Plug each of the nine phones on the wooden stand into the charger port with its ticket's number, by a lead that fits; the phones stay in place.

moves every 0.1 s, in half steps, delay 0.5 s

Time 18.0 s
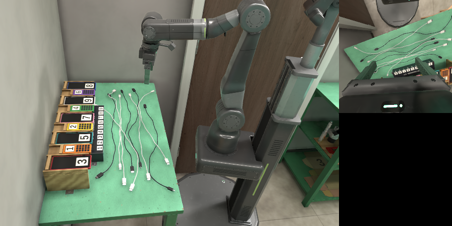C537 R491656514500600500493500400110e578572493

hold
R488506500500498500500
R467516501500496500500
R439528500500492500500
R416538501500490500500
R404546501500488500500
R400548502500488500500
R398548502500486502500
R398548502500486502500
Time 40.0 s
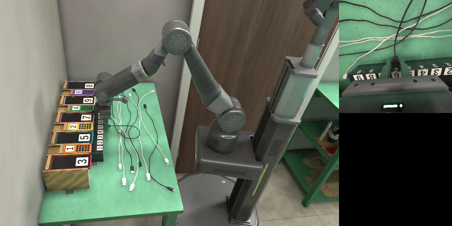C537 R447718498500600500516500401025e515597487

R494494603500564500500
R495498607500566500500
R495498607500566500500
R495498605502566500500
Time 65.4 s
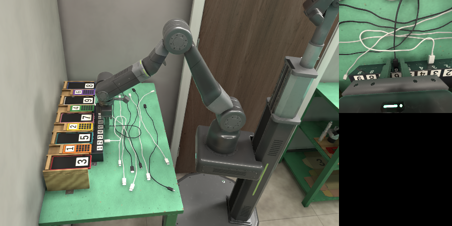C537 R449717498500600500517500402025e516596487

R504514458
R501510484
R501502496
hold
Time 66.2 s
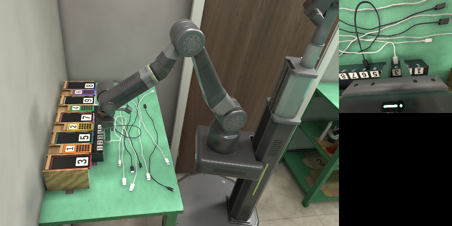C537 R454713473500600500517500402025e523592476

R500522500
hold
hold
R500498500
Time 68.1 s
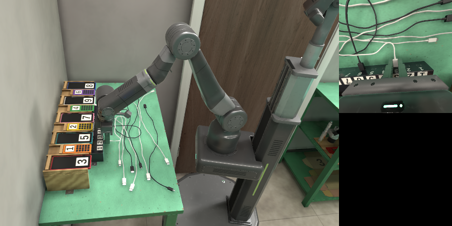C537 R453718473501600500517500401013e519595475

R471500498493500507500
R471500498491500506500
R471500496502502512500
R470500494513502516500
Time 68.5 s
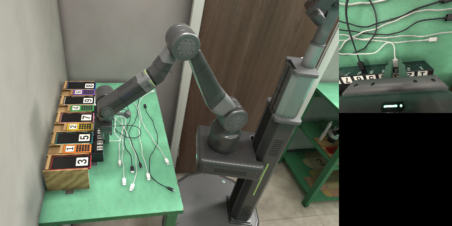C537 R452718473500600500517500401013e518596475

R468500494507500513500
R466498495494500509500
hold
hold
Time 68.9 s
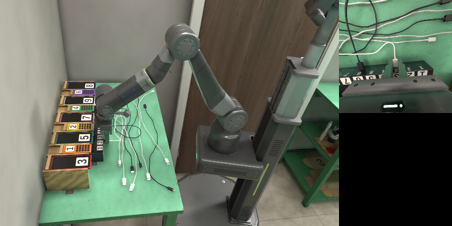C537 R452718473502600497517497402014e518596475

hold
R477498497498500509500
R485498499499500506500
R494498499501500504500
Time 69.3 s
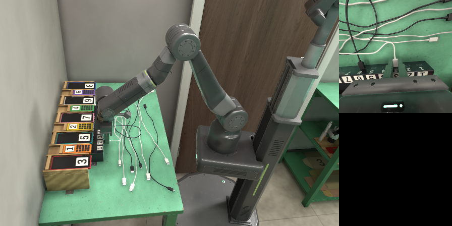C537 R452718473500600501517501401013e518596474

R500498500500500502511
R500498500
hold
hold
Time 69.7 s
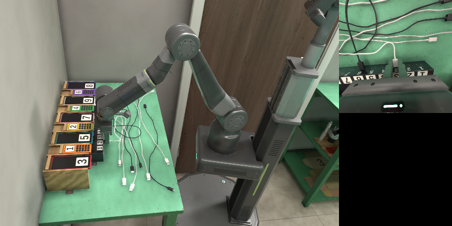C537 R452718473501600500517500401013e518596475

hold
hold
hold
R513476502
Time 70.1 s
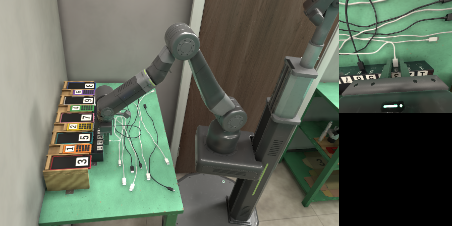C537 R452718473500600500517500401024e519595475

R524454497500496500500
R538454468500478500500
R548470435500458498500
R554484414500444498500
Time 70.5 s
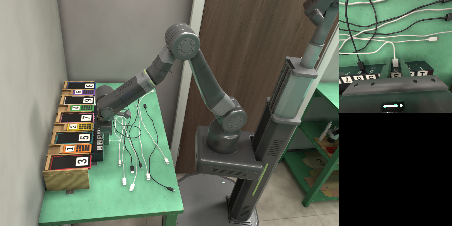C537 R452718473500600500517500401024e519595475

R556494405500438500500
R557496401500438500500
R559496398498438500500
R559496400498438500500
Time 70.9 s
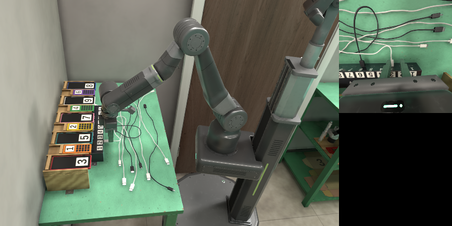C537 R458711468500600500528500404024e526590474

R558500403500438498500
R553516408500438498500
R547532419498442500500
R534538444498458500500
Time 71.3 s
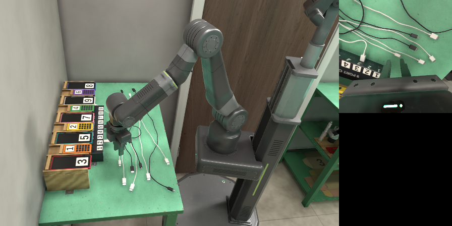C537 R470709447500600501568501427024e534587466

R520534469500474500500
R508522488500488500500
hold
hold
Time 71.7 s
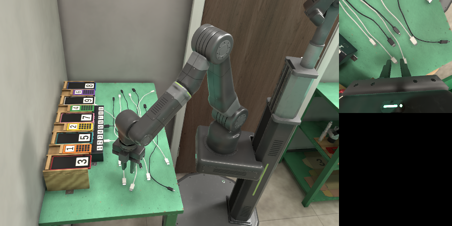C537 R482712426500600501594500466024e541587457

hold
hold
R502510502498500498500
R502522502
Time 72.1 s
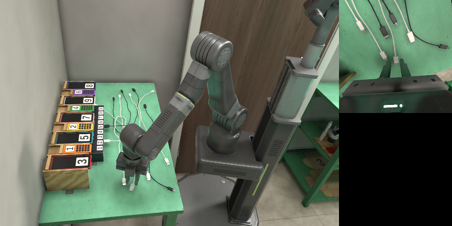C537 R486718420500600501598500483024e540590450

R502526502
R502524502
R502514502
hold
hold
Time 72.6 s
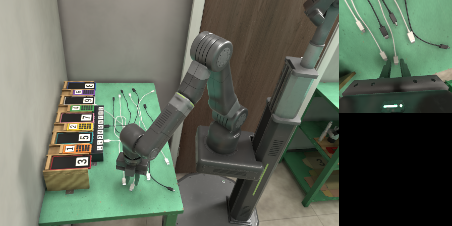C537 R486719420500600500598500483024e540591450

R502498502500500500476
hold
hold
hold
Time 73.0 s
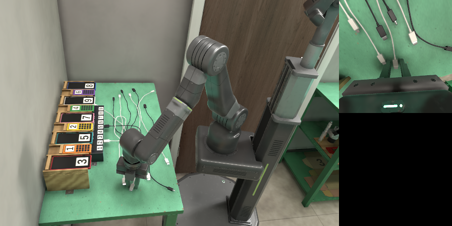C537 R486724420501600500598499483024e537593448

hold
hold
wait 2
R500472500
R500444502500506500500
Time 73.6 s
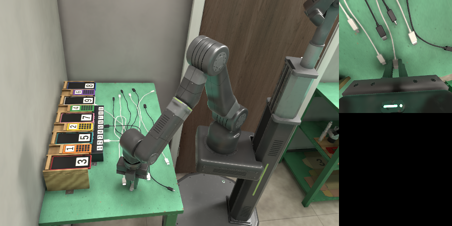C537 R486724420501600500598499483014e537593448

R500416510500520500500
R497404523500532500500
R485430558500538500500
R474470593500540500500
R470498612500540500500
R470506614500538500500
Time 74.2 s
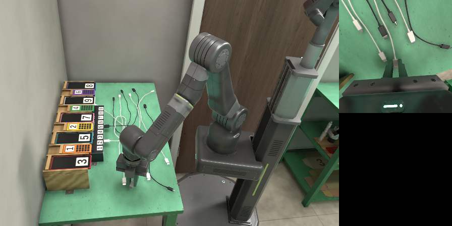C537 R486718420501600500598499481014e540590450

R470510614502536500500
R469510617502534500500
R469510617502534502500
R471510616502536502500
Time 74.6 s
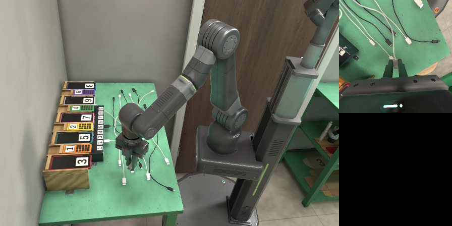C537 R483704432501600499589499455014e545584462

R470512614500536500500
R470512614500536500500
R470510614502536500500
R470508614502534502500
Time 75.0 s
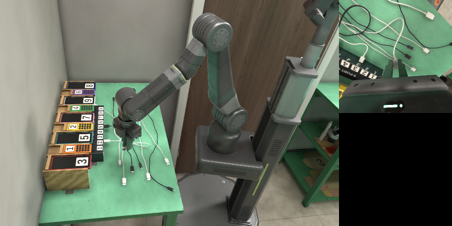C537 R476706456501600499574499432014e541583471

R470510614502534502500
R469510610502534500500
R466516595500530500500
R464522573500524500500
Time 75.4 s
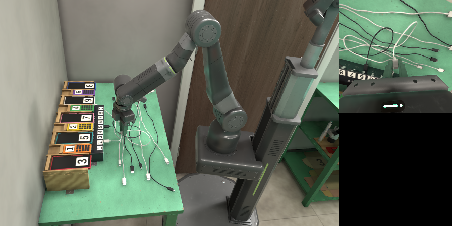C537 R469708482501600499552498415014e534584481

R461530537502514502500
R459534508
R464526495
R474514493500500500500
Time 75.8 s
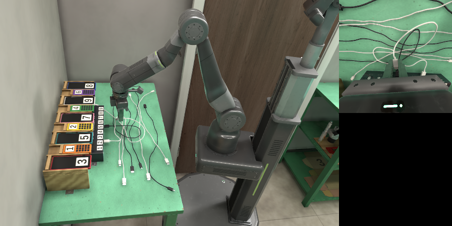C537 R462711506501600499528499404014e527588492

R487504495
hold
hold
hold
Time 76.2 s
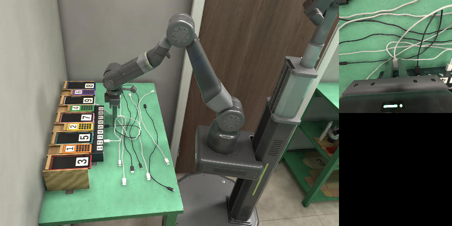C537 R453717516500600500517500401014e517595496

hold
hold
hold
R500498500
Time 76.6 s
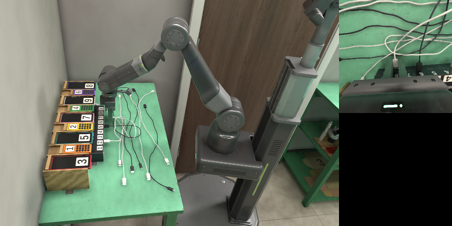C537 R449719515501600500517500401014e514597496

R492496500500500502500
R483494497
R479494496499500504500
R479498496
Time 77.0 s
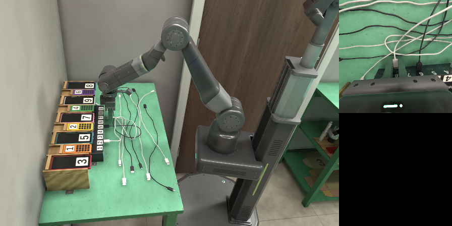C537 R449719515500600500517500401014e514597496

R474498495499500504500
R474498495499500506500
R474498495
R475498497
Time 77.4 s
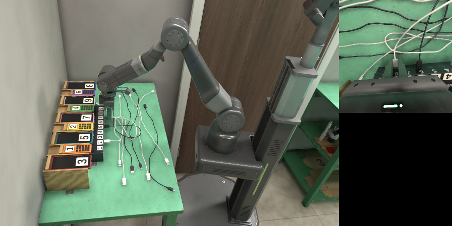C537 R447719515500600500517500401014e514598496

hold
hold
R487498498501500506500
R500498500502500502511
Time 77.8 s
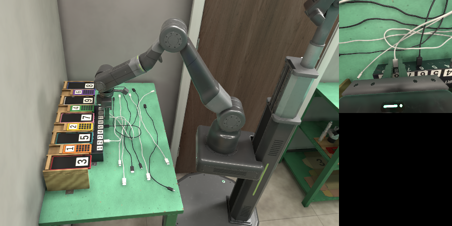C537 R445719515500600499517499401014e512599496

R502498502
hold
hold
hold
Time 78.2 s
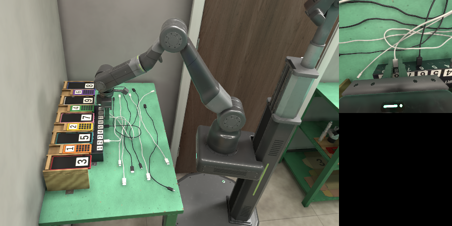C537 R445719515500600499517499401014e512599496

hold
hold
hold
R512474498
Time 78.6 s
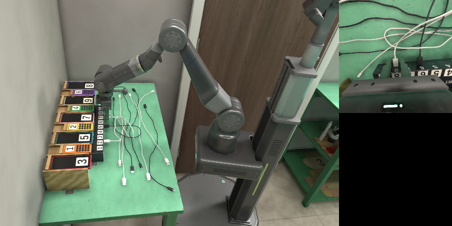C537 R445719515500600500517500401025e512599495

R523452491500496500500
R532454455500476500500
R538472417500456500500
R540486394500446500500
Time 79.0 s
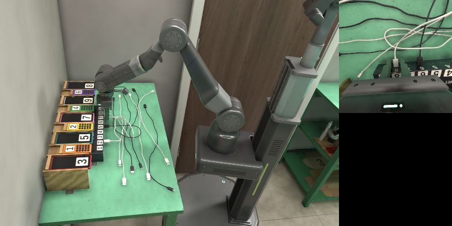C537 R445718515500600500517500401025e513599496

R538494386500444500500
R538496384500444500500
R540496384500444500500
R538496384498444500500
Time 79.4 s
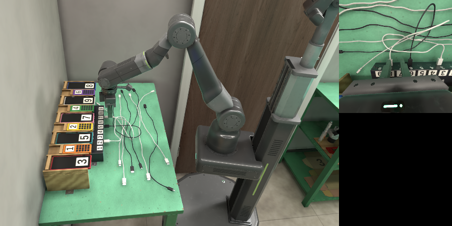C537 R450711508500600500529500404025e519593493

R538498386498444498500
R538496386500444498500
R540496386500444500500
R540496386498444500500
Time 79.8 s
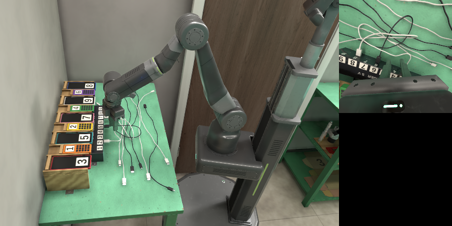C537 R459709483500600500566501425025e527589482

R538500386498444500500
R535516391498444500500
R533532403498448500500
R525538432500460500500
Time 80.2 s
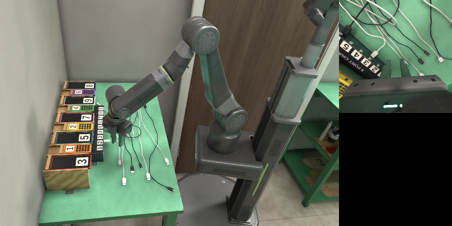C537 R467709458500600501591500459025e533587471

R514536460500476500500
R505522485498488498500
hold
R500498502
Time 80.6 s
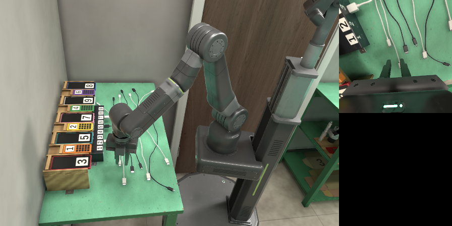C537 R475711434500600500600500501025e537588460

hold
hold
R500510502500502502500
R501522504
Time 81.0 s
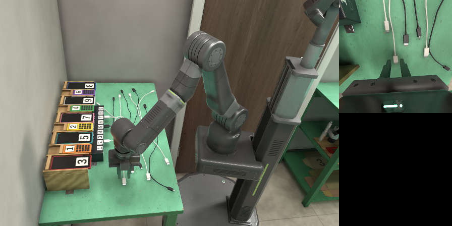C537 R477718426500600500599500517025e535592453

R503528504
R503524504
R503514504
hold
hold
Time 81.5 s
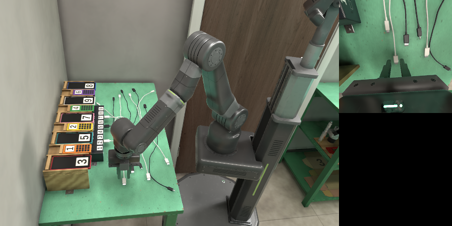C537 R477718426500600500599500517025e535592452

R502498502500500500476
hold
hold
hold
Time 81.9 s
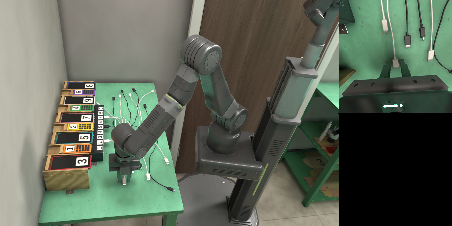C537 R477724426500600500599500516025e533594450

hold
hold
hold
hold
R500472502500502500500
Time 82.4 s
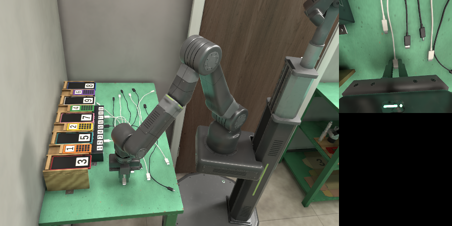C537 R477724426500600500599500516014e533594450

R500444502500508500500
R502414508500526500500
R498404521500542500500
R490430559500548500500
R483470595500550500500
R480496614500550500500
R479506617500548500500
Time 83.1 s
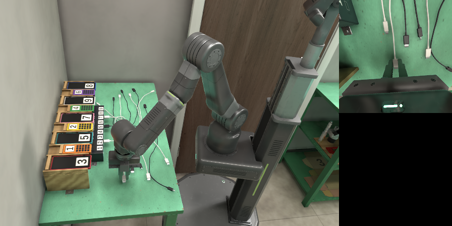C537 R477718426500600500599500514014e535592453

R479510617500546500500
R479508619500544500500
R479508619502544500500
R479508619502544500500
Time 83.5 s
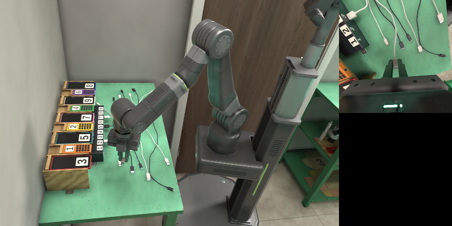C537 R475704438500600500598500479014e541585463

R479510617502544502500
R479510617500546502500
R479510617500546500500
R477508617502544500500
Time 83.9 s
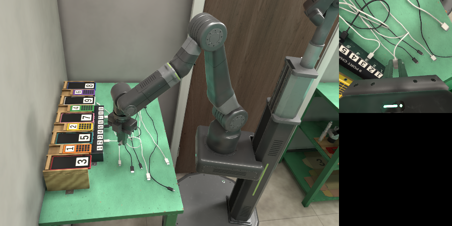C537 R470706463500600499584499446014e538584474

R479508617502544500500
R478510613502544500500
R475514597500540502500
R470520575500532502500
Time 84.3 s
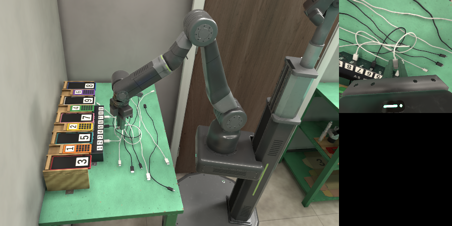C537 R465708489500600499561500421014e532585484

R463530540502518500500
R459536508
R464528493
R474512493
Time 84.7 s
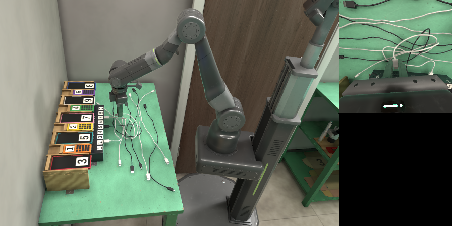C537 R460710514500600499531499405014e526589495

R487502497
hold
hold
hold
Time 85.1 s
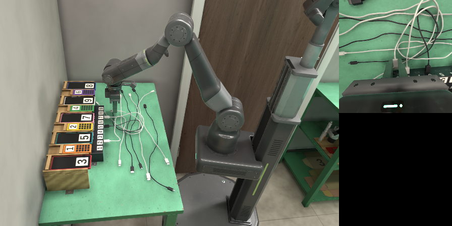C537 R452717525500600500516500401014e516596500

hold
hold
hold
R498498500
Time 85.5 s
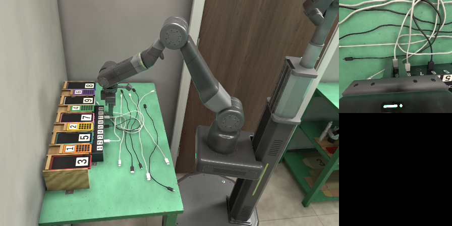C537 R448718524500600500517500401014e513598500

R489498498500500502500
R481500496
R478500494498500502500
R476498495499498504500
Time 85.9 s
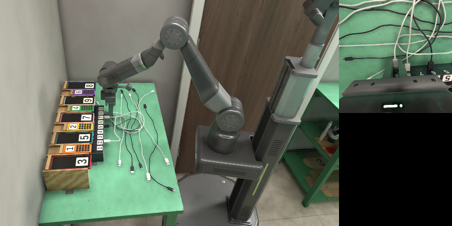C537 R448718524500600500517500401014e514598500

R473498495499498506500
R471498496500500508500
R474498495
hold
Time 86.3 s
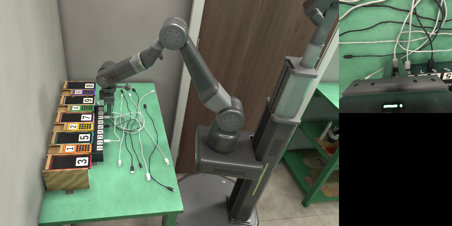C537 R446719523500600500517500401014e512599500

hold
hold
hold
hold
